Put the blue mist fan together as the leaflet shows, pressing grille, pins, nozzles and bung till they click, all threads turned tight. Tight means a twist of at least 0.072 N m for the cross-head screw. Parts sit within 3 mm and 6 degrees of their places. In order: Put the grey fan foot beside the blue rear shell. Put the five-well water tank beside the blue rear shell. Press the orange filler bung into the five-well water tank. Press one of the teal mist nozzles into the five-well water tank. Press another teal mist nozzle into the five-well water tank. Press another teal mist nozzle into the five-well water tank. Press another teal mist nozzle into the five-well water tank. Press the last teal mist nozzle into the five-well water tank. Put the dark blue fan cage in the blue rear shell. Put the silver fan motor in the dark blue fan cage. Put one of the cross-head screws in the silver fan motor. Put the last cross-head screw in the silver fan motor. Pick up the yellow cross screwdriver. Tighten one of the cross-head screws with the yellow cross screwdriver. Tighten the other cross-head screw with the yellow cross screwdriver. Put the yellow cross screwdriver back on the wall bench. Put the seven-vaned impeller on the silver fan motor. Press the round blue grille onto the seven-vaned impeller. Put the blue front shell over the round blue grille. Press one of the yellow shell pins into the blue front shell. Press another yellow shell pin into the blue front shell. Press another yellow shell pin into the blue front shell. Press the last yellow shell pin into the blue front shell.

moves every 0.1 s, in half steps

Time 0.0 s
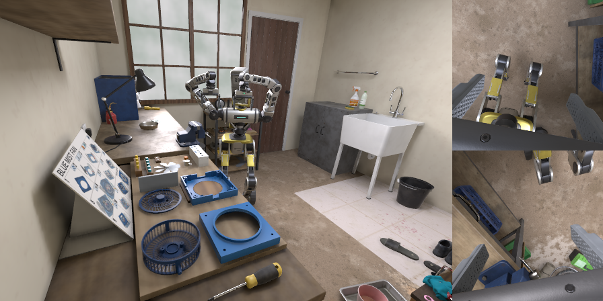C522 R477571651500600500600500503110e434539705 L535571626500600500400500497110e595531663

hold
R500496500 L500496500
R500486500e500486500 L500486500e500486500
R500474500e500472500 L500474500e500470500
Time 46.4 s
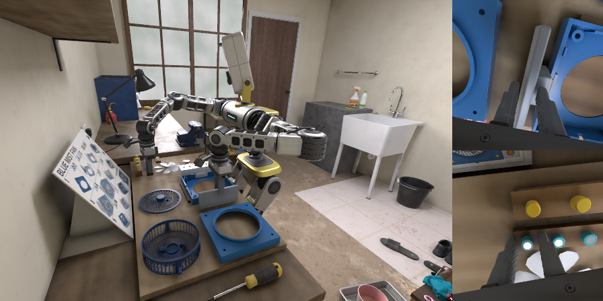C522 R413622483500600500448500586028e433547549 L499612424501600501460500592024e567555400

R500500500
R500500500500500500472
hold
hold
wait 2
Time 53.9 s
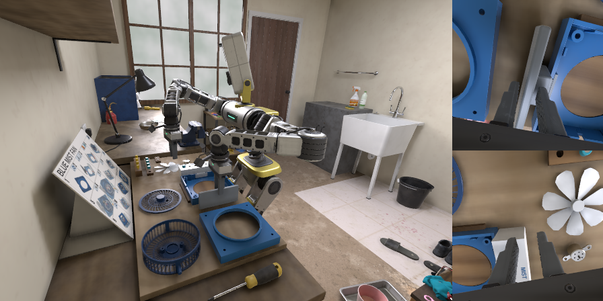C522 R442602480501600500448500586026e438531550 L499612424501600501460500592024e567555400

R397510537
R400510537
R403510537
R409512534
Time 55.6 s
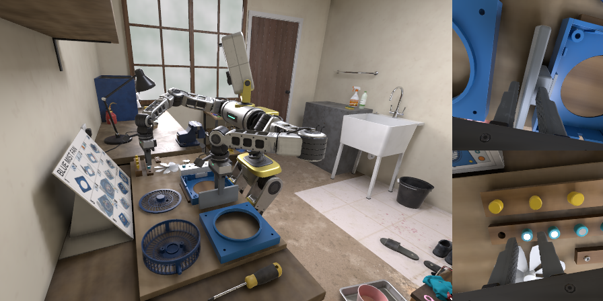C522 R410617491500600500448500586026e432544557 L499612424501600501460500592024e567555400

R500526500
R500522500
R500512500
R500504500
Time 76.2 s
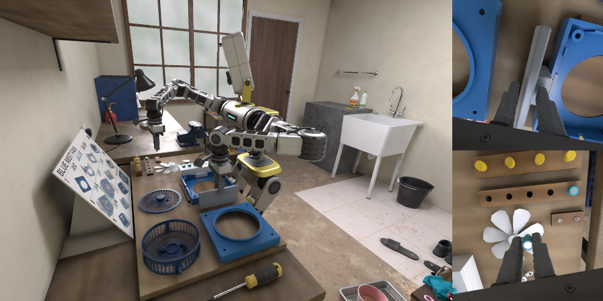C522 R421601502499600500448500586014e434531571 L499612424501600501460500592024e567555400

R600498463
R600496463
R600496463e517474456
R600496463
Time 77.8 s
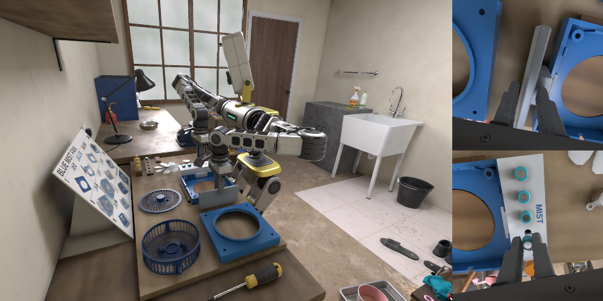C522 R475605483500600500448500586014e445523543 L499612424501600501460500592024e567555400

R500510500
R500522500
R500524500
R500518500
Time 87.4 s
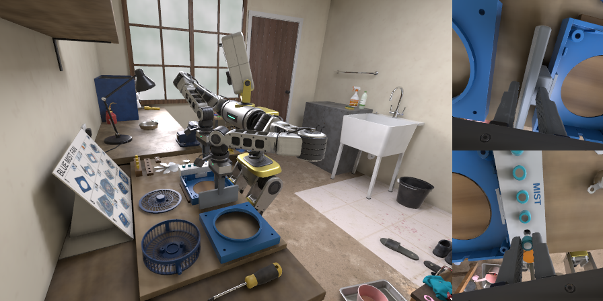C522 R481606485501600500449500586014e447521542 L499612424501600501460500592024e567555400

hold
R499512499
R499522499
R500522500
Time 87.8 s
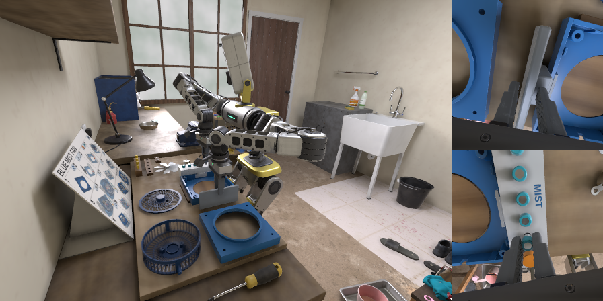C522 R481608485501600500449500586014e447522541 L499612424501600501460500592024e567555400

R500518500
R500510500
hold
hold
R500512500
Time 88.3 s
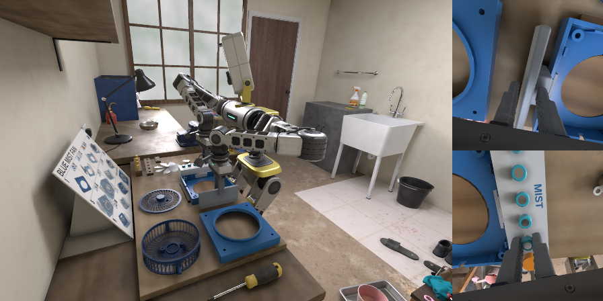C522 R481610485501600500449500586014e447523541 L499612424501600501460500592024e567555400

R500518500
R500522500
R500526500
R500530500
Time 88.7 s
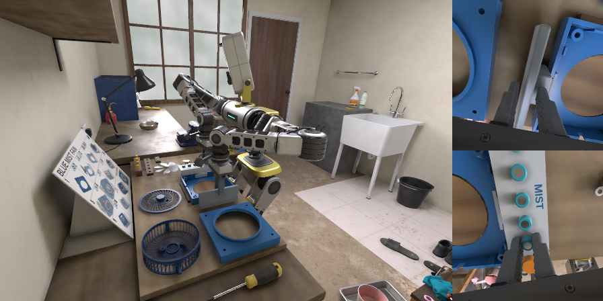C522 R481611485500600500449501586014e447523540 L499612424501600501460500592024e567555400

R500530500
R500522500
R500518500
R500508500
R500502500
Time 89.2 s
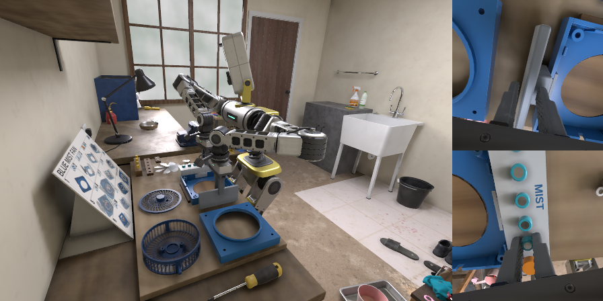C522 R481612485500600500449500586014e447524540 L499612424501600501460500592024e567555400

R500500500
hold
hold
R500500500500500500512
hold
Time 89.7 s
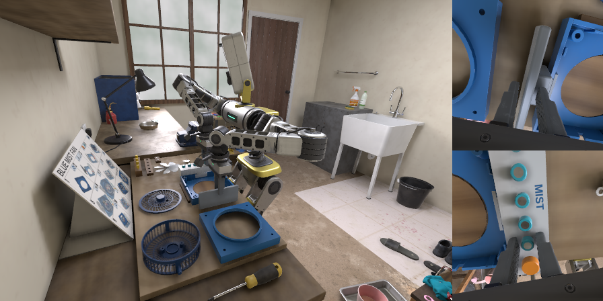C522 R481612485500600500449500586026e447524540 L499612424501600501460500592024e567555400

hold
hold
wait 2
R500482500 L500482500
R499464501 L499462499
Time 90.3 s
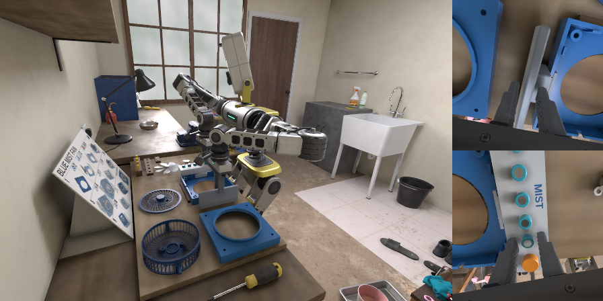C522 R481609485500600500449500586026e447523541 L499609423501600501460500592024e567555400

R492452503 L495450493500494500500
R482452508 L491452484500486500510
R459462520 L476470458500466500500
R434476532 L462490434500446500512
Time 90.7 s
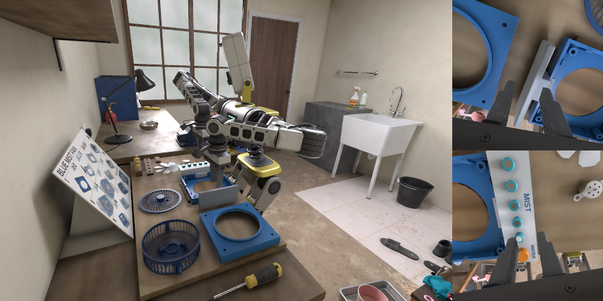C522 R475600488500600500449500586026e446520548 L495601417501600501444499583044e565553400

R415486542 L451504417500432500500
R409488545 L445508408499426501511e460476497
R412488542 L445508406497424500500
R419490540 L445506403497422500510
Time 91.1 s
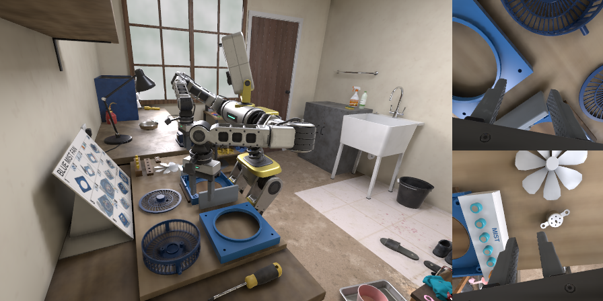C522 R455597498501600500449501586026e439522564 L483602397500600501409500541065e557548399

R438492531 L446510404500422500500
R460494518 L445510406499422501510
R482498508 L445508406497424500500
R495500503 L448508411497428500505
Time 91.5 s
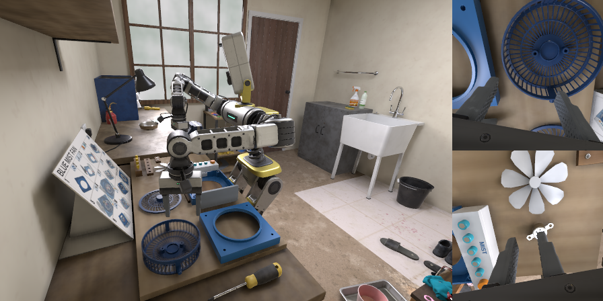C522 R448596501501600500449500586026e438524571 L472604377500600501401501484081e542545400

L458514430499442501500
L473520452499462501500e450504509
L487528475499480501500e472504505
L495532490
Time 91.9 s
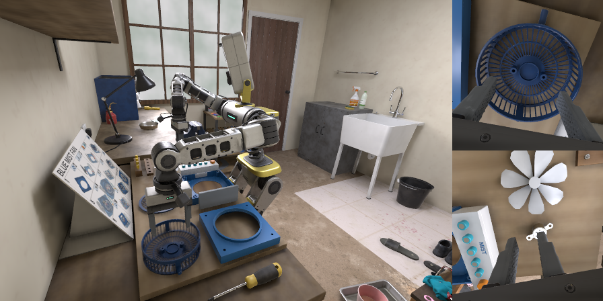C522 R448596501500600500449500586026e438524571 L467609368500600501408500460081e530546401

L499524499
hold
hold
hold
L500514500
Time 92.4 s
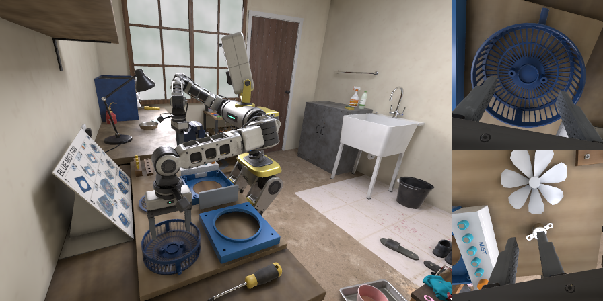C522 R448596501500600500449500586026e438524571 L467611368499600500408500460081e530547401

L500528500
L501538499
L500542497
L500538500
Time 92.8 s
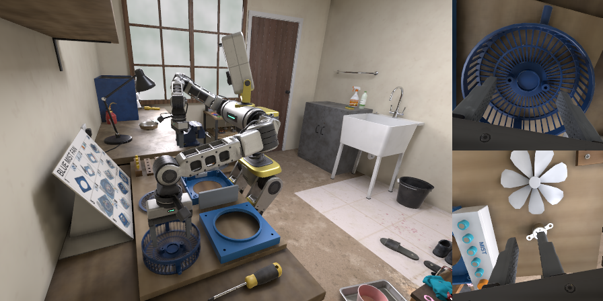C522 R448596501500600500449500586026e438524571 L467618367500600500408500460081e529550401

L499530501
L500524500
L500520500
L500512500
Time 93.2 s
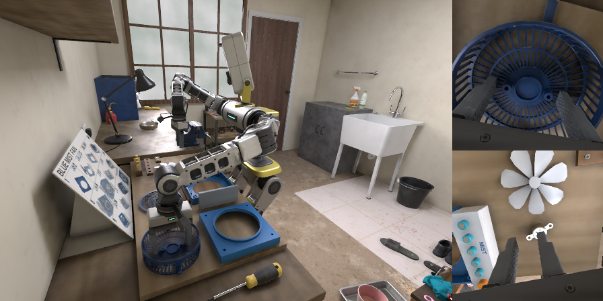C522 R448596501500600500449500586026e438524571 L467624368499600500408500460081e529553401

hold
L500500500
L500500500499500499479
hold
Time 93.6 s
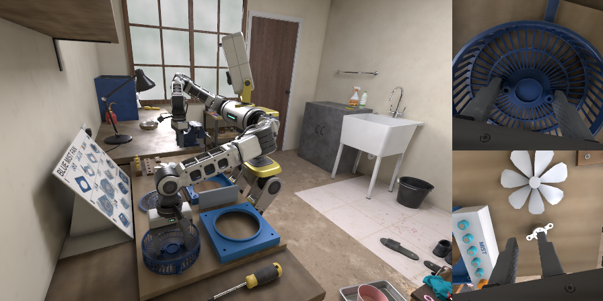C522 R448596501500600500449500586026e438524571 L467624367500600500408500460065e529553401

L500500500500500500500
hold
hold
hold
L500480500500500500490
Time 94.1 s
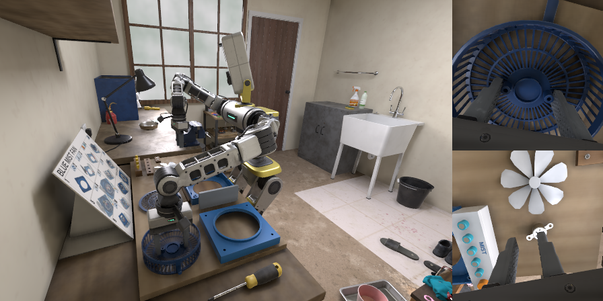C522 R448596501500600500449500586026e438524571 L467625368500600500408500460065e529553401

L500458500
L500432503
L501418508500504500500
L506424524500512500500
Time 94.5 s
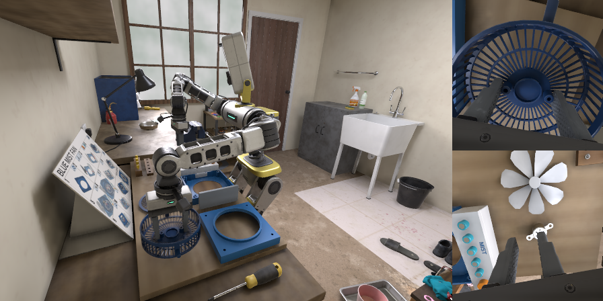C522 R448596501500600500449500586026e438524571 L467609369499600500407499462065e531548401

L511444542501522499500
L517468568501536499500
L521484591500550500500e551486494
L525492605500556500500
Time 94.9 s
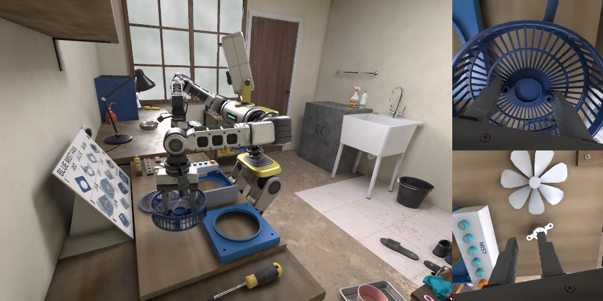C522 R448596501501600500449500586026e438524571 L471603385500600499400499492065e540544400

L525496608501556499500
L524498609503556500500
L524498609503558500500
L526496609501558499500
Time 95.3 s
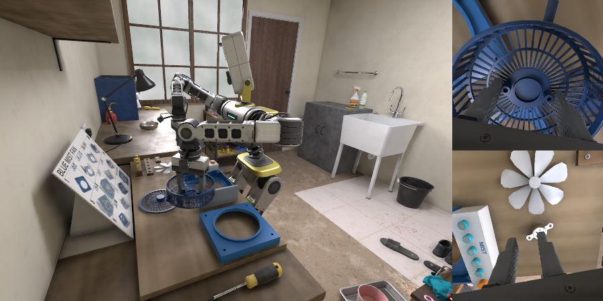C522 R448596501501600500449500586026e438523571 L476602409500600500406500534065e547544400

L526496609501558499500e507494501
L525498610503558500500e496484504
L525498610503558500500e485484505
L525496610501558499500
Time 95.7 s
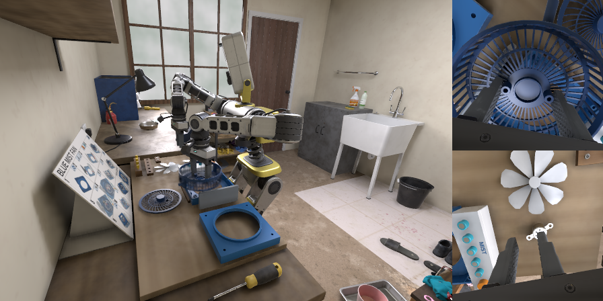C522 R448596501500600500449500586026e438524571 L482601432500600500429500571065e547542400

L523498606501556499500
L521502594500548500500
L517510577503540500500
L510532549503526500500
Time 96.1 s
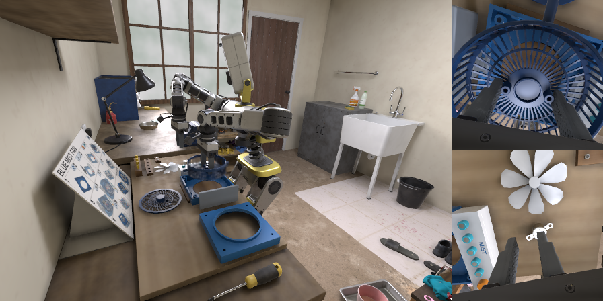C522 R448596501500600500449500586026e438524571 L486603451500600500457500590065e539539402

L506552524501512499500e475508502
L501554508500504500500e482510500
L499542501
L500522500
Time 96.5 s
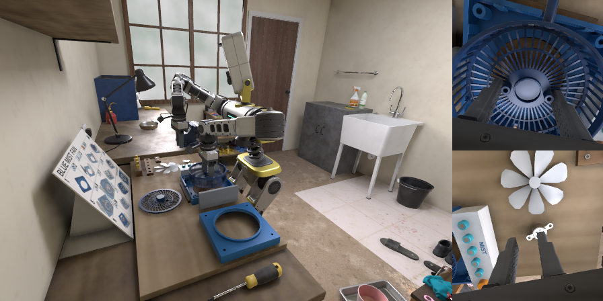C522 R448596501500600500449500586026e438523571 L486613452500600500460500592065e535541402

L500506500
hold
hold
L500514500
L500528500
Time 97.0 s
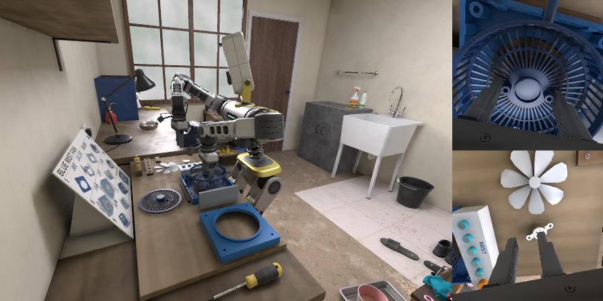C522 R448596501500600500449500586026e438523571 L486615453500600500460500592065e534542402

L500534500
L499532501
L499524501
L500518500
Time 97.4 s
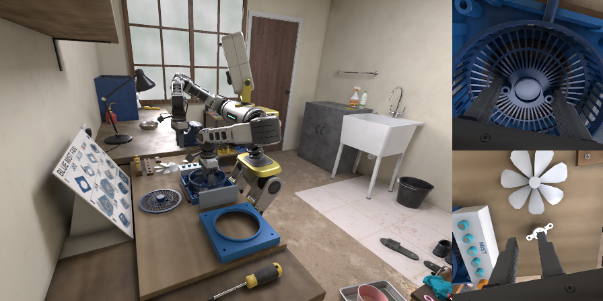C522 R448596501500600500449500586026e438524571 L486621453500600500460500591065e532545401

L500516500
L500514500
L499508499
hold
hold
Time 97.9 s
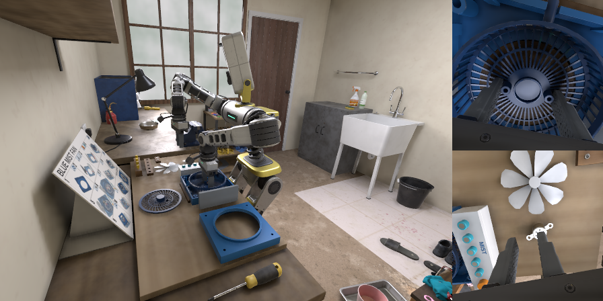C522 R448596501500600500449500586026e438523571 L486624453500600500460500591065e531546401

L500502500500500500515
hold
L500500500
hold
hold
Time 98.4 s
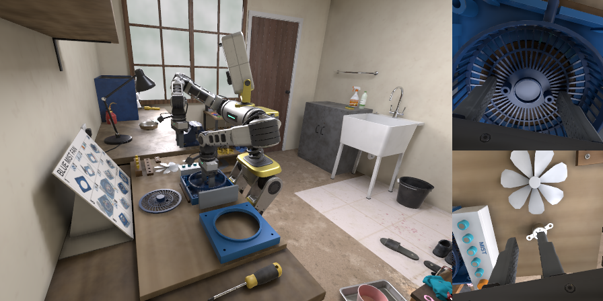C522 R448596501500600500449500586026e438524571 L486624453500600500460500592080e531546401

hold
R486500507 L500480500
R468500515 L500458500
R446500527e496506531 L499432501e519468503
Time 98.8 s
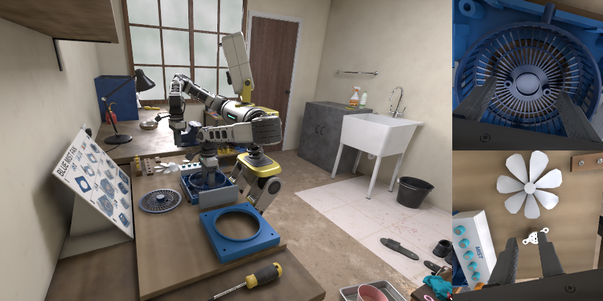C522 R443596503501600500449500586026e437524573 L486618453500600500460500592080e533544401

R430500537 L498420506500496500497e516460506
R420500542 L493434517500484500500
R415502545 L483460531501468499496
R409500545 L472482550501448499500
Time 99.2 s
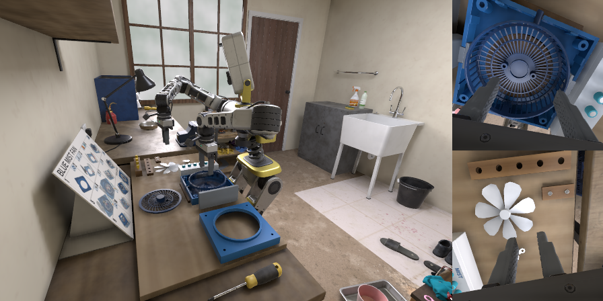C522 R426596512501600500449501586026e436528582 L483605457500600501444499583073e532537404

R409500545 L462494568500430500495e419462540
R412500545 L458500578500422500500e411462552
R412500545 L458500578500420500494e416466559
R418500542 L459500579500420500500e423472563
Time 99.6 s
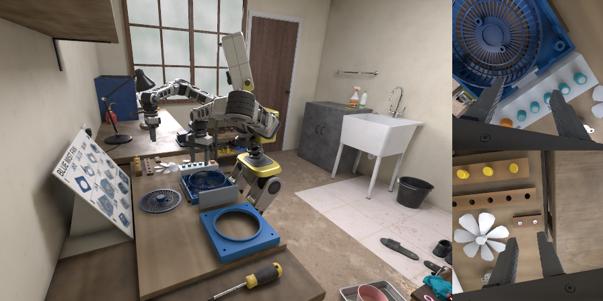C522 R406596522501600500449501586026e435532587 L474605474500600500408500539062e513529414

R427500537 L458500578501420501495e429474568
R445500529 L458500578501422501500e438478568
R464500519 L458500578501422501495e442480574
R482500508 L458500578501420501500e449482578
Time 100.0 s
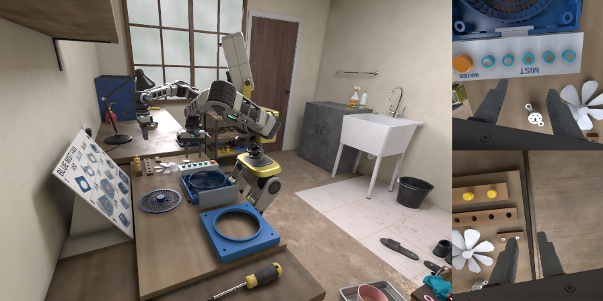C522 R396596527501600500449501586026e434534588 L465605491500600500402500481052e499524430

L458500578501420501495e455484581
L461500575500422500500
L462500570500426500500
L469506556501442501500
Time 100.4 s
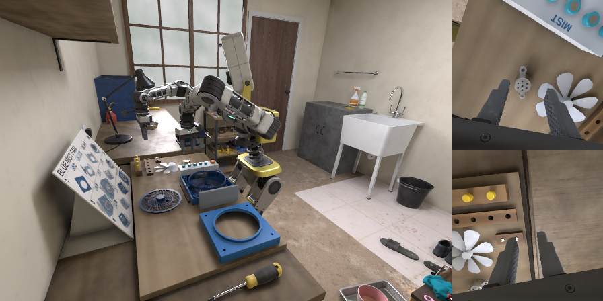C522 R395596527501600500449500586026e434535588 L456605507500600500427500432047e489522448

L481516537501462501500
L490528518500480500500
L498534506500494500497
L500522500501500501497
